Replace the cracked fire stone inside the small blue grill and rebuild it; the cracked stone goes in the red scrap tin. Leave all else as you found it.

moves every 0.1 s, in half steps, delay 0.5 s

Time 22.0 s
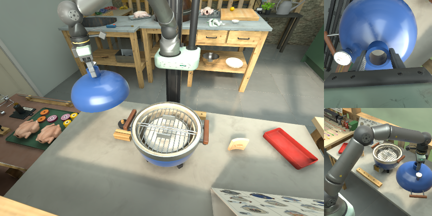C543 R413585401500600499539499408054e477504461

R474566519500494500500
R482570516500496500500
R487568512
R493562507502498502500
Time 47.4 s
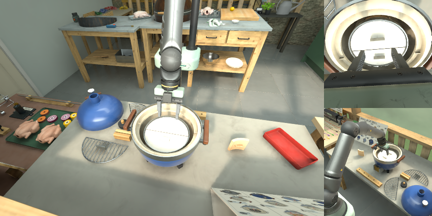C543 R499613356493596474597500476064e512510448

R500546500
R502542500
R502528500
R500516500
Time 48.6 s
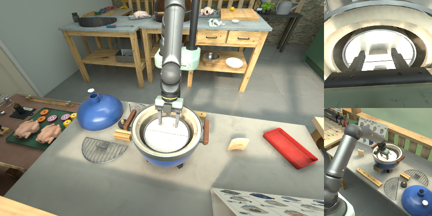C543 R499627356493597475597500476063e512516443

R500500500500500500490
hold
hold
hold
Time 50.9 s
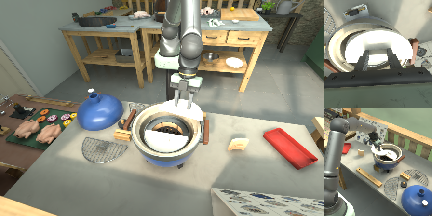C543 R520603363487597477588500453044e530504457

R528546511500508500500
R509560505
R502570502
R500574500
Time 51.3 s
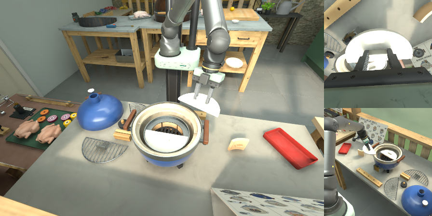C543 R540605370483597481575500434044e543506461

R500574500
R500576502
R500576502
R500574502
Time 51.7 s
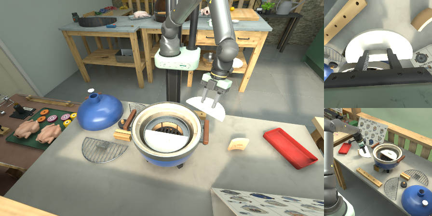C543 R545617372481597482571500430044e547512457

R500572500
R500566500
R500556500
R500540500
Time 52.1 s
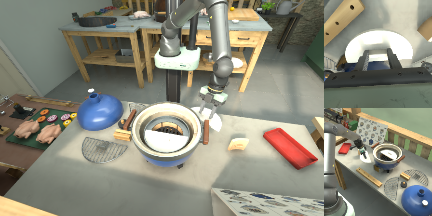C543 R545634372482597482571501430044e550520451

R500526500
R500516502
R500512502
R500506500500502500500
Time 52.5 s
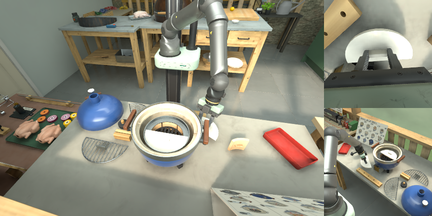C543 R545651372482597482571501430044e552530446

R500504500500502500520
hold
hold
hold
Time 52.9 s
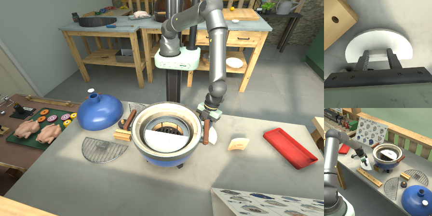C543 R545656372482597482571500430044e552533445

hold
hold
R500490500
R500476500
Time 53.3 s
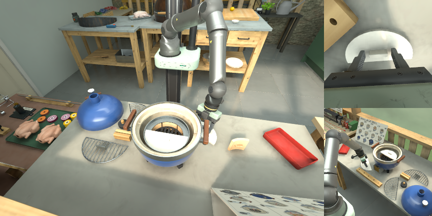C543 R545657372481597482571500429064e553534445

R500456500
R500438500
R498422500
R496414499
R489404495500498500500
R481400492502496500500
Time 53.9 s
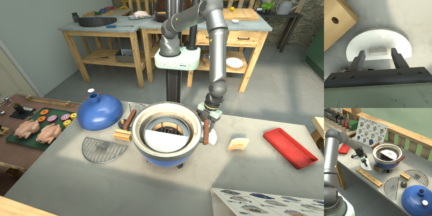C543 R545653372482597482571500429064e552530446

R466402488502494500500
R451410482500490500500
R435422478500488500500
R422436473500486500500
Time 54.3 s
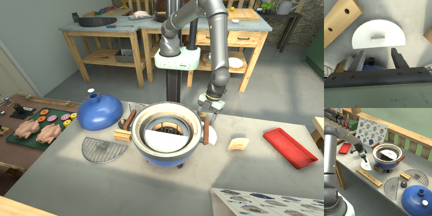C543 R544635372482597482571500429064e549518452

R415450468500484500500
R409460467500482500500
R403470466500482500500
R401482466500482500500
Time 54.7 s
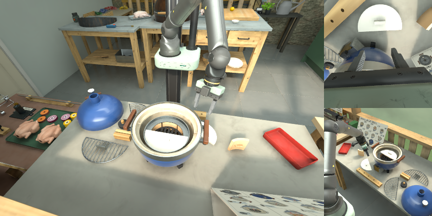C543 R536614369483597481575500434064e539508456

R401490466500482500500e445512477
R401494466500482500500
R401500464500480500500
R401506464498480500500
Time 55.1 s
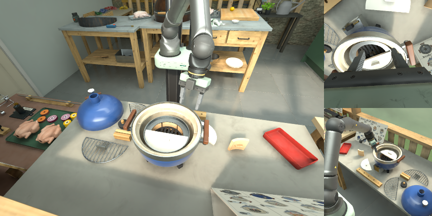C543 R517604362486597479583500444064e525505454

R401510466498482500500
R405512467500482500500
R416514470500484500500
R433514476500488500500
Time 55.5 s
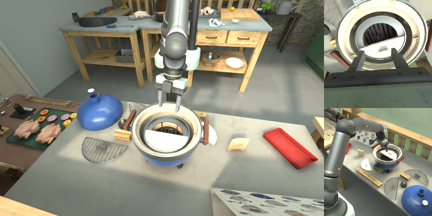C543 R495601354489597477590500456064e512509449

R456508485498492500500
R475506491498496500500
R487504496500498500500
hold
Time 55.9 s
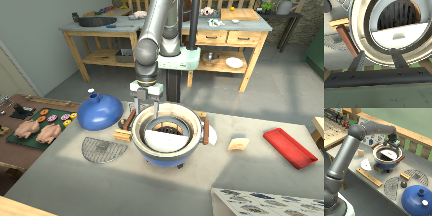C543 R473604347492597476595500470064e498517443

hold
hold
B500505500
B500516500
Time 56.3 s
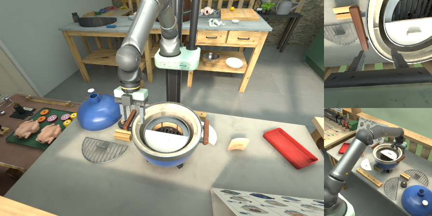C543 R465606344494597475597500475064e493521441

B500532500
B500545500
B500551500
B500550500
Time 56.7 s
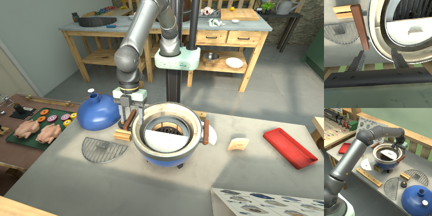C543 R464606344494597475597500475064e493521441

B500542500
B500529500
B500513500
hold
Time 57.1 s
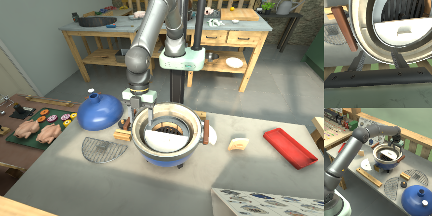C543 R479606340494597475597500475064e510521436

hold
hold
hold
hold
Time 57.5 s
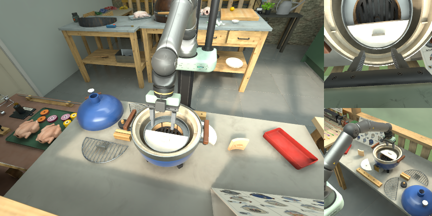C543 R496606336493597476597500475064e524521433

R500508500
R500518500
R500534500
R498548500
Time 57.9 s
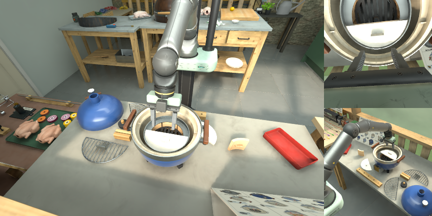C543 R495606336494597475597500475064e523521433

R498558500
R500558500
R502554502
R500544500
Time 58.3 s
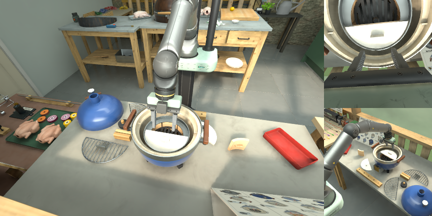C543 R495610336494597475597500475064e523523432

R500530500
R500518500
hold
R500502500
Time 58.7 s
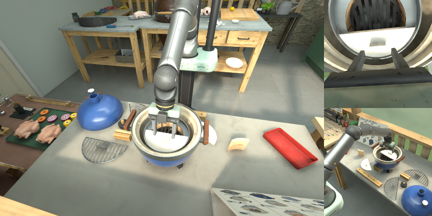C543 R495622336494597476597500475064e522528429

R500500500500500500460
R500500500500500500460
R500500500500500500460
R500500500500500500490
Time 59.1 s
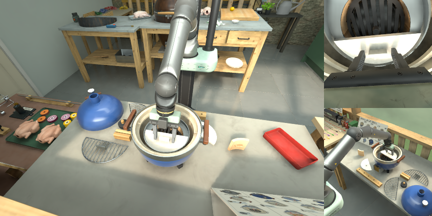C543 R495627336494597475597500475064e522530428

R500500500500500500490
R500500500500500500490
hold
hold
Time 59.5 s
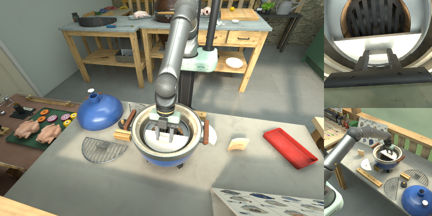C543 R495627336494597475597500475044e522530428

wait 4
R498500500
hold
hold
R500496500
R500492500
R500482500
R500472498
R500458498
R504444500
R518432498500502500500
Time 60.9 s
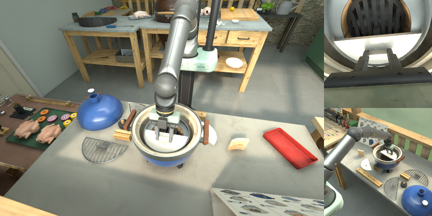C543 R494627336494597476597500475044e522530428

R533426494500504500500
R555432489500506500500
R575440487500508500500
R589454483500510500500
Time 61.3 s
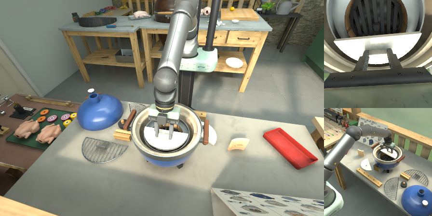C543 R495618336494597475597500475044e522526430

R595466482500512500500
R597478484500512500500
R600486481500510500500
R600494481500510500500
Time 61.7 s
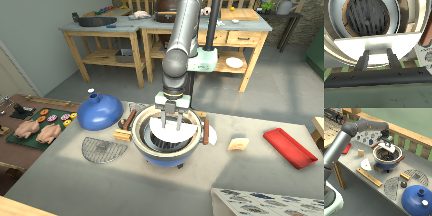C543 R506604334493597476596500471044e530520433

R598502482500512500500
R601510483500512500500
R597518484498510500500
R587530485498508500500
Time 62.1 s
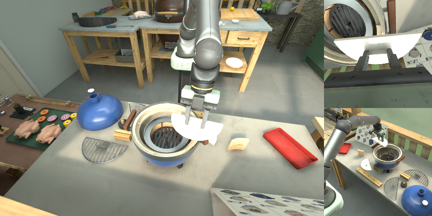C543 R527598330491597477593500462044e542521432

R573540487500508500500
R549552490500506500500
R526558495
R510564499
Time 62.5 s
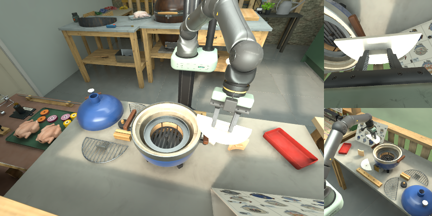C543 R549601326488597478589500454044e553528429

R502570500
R500574500
R498574500
R498574502
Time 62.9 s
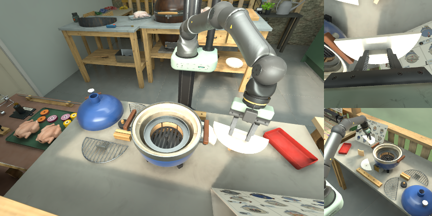C543 R561612324487597478587500451044e559538426

R500574502
R502574500
R500572500
R498564502
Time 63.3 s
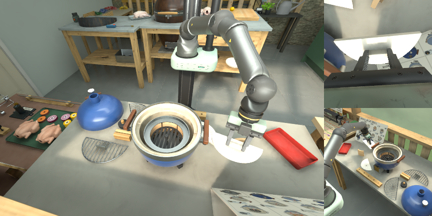C543 R561628324487597478587500451044e560545423

R500552500
R502540500
R500528500
R500516500
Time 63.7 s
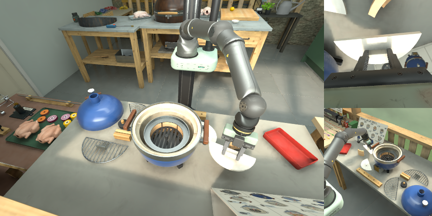C543 R561645324487597478587500451044e560555421

R500512502
hold
R500502500500500500520
hold
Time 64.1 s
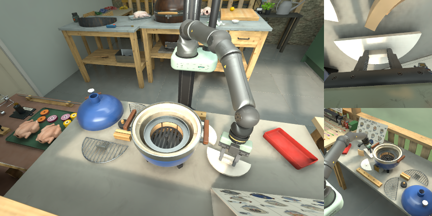C543 R561655324487597478587500451044e560562420

R500504500
hold
hold
hold
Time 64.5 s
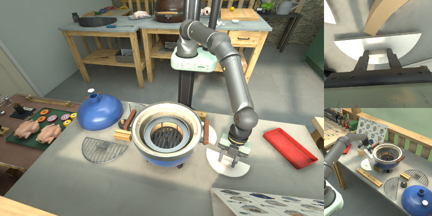C543 R561656324487597478587500451055e560563420

R500490500
R500476500
R500452500
R500434500
R500418500
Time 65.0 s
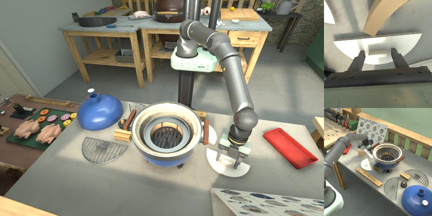C543 R561657324487597478587500451064e560564420

R496410502
R488400503502500500500
R479396507504500500460
R465400510504498501460
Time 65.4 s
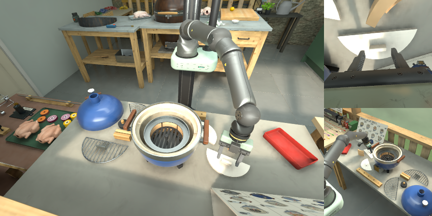C543 R561645324487597478587500451064e560556421

R452406516506496501460
R436414522508496501485
R424426524510494503500
R417438526510494503500
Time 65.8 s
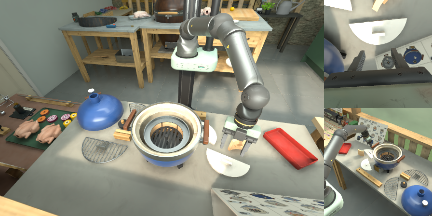C543 R558623325488597479587501451043e559542424

R409448529510494503500
R401458532510492503500
R399468533513492504500
R397480533513492504500e463488507
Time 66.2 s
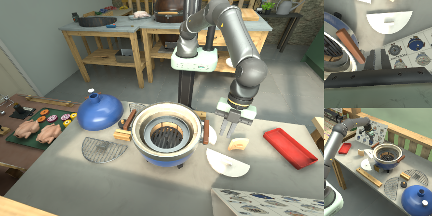C543 R545607329487598483589504454013e552530427

R395488533511492505500
R396498535511492505500
R395506533513492504500
R395516533513490504500
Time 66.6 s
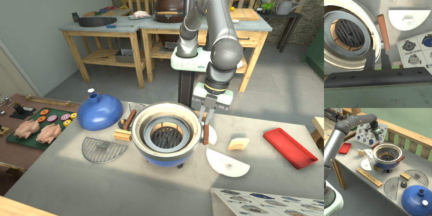C543 R524597336486599491591510460013e542523430

R399526533511490505500
R405538532509492505500
R417550526509494505500
R444558517507496505500
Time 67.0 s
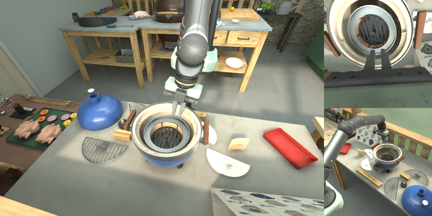C543 R501596344483598498593516467013e532522431

R469560510
R489546505502498502500
R496530502
R500514498
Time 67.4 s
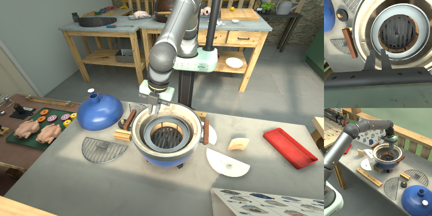C543 R480604350480598504594521474013e523526430

hold
R500500500
hold
R500502500
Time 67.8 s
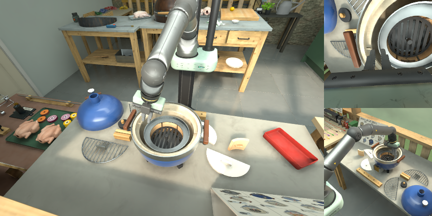C543 R476615352478597506594523476013e521530428

R498512500
R496522500498500498500
R492534503
R490540503
R492540501
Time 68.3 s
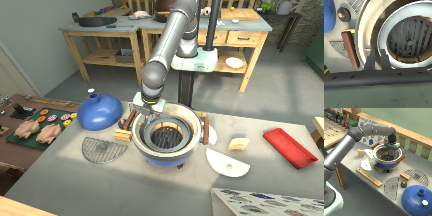C543 R476616352478597506594523476013e521530428

R494534501
R498524500500500496500
R504516500497500488500
R504514500496500482500
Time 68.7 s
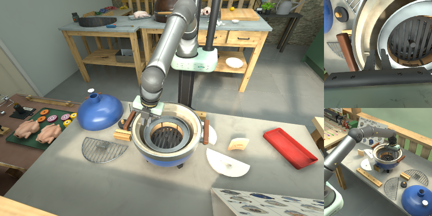C543 R475622352479598505595522476013e520533427

R500514500496500480500
R498512500496500486500
R494508501497500492500
hold
